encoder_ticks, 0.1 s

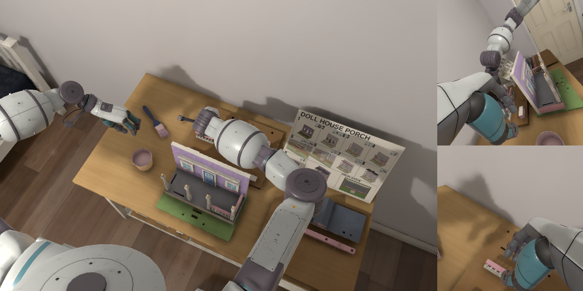R joints 90 19 -101 84 51 -61 83, 759 89 128, -11 13 -99, 99 -3 -11, 26, tips 21 35 153, 33 81 154, 9 82 155. L joints 105 75 -111 101 141 -49 -77, 590 337 264, 6 -25 -97, -23 94 -26, 19, tips 21 -38 153, 34 -78 155, 9 -78 155. Torso joints 554. Base. Camera 79 -208 1441, 42 15 -89, 32 -95 0
3069,2267,901,3009,2630,1357,2996,26,21,35,153,33,81,154,9,82,155,3246,2898,790,3200,3653,1487,1173,19,21,-38,153,34,-78,155,9,-78,155,554,0,0,2048

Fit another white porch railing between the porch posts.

3075,2216,871,2981,2589,1276,3024,26,21,35,153,34,81,154,9,82,155,3246,2898,790,3201,3652,1488,1174,20,22,-37,153,34,-79,155,9,-78,155,554,0,0,2048
